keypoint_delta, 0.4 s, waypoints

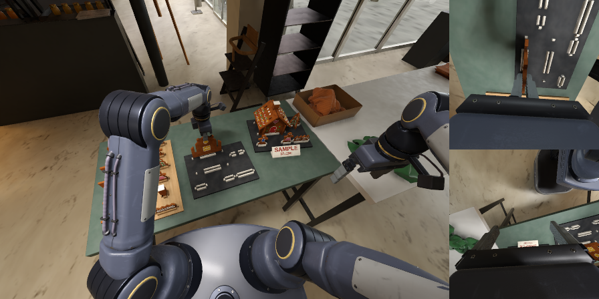R 361 418 214, 0 100 0, -99 0 -12, 110. L -89 578 493, 0 100 0, 32 0 -95, 7. Base. Camera 1537, 0 81 59, 100 0 0

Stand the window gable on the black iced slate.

L500517500497500507502500493 B500500500
